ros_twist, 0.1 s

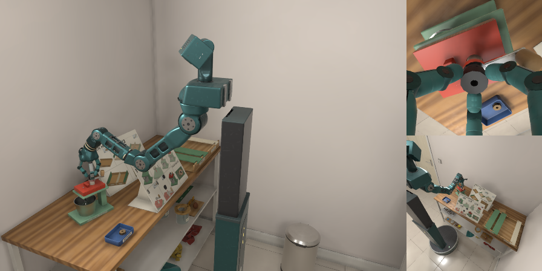R 641 7 1061, 1 0 -100, -96 -27 -1, 30, tips 0 -23 152, 20 12 152, -20 12 152. Base. Camera -343 1187 1861, 28 -89 -37, -95 -31 2

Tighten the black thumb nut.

twist: {linear: {x: -0.005, y: -0.008, z: -0.001}, angular: {x: -0.01, y: 0.05, z: 2.08}}
gripper: {position: 0.034}
thumb: {thumb_x: 0.000, thumb_y: 0.000, thumb_z: 0.000}
index: {index_x: -0.005, index_y: 0.003, index_z: -0.010}
middle: {middle_x: -0.002, middle_y: 0.001, middle_z: -0.010}
cmd_vel: {linear: {x: 0.000, y: 0.000}, angular: {z: 0.00}}
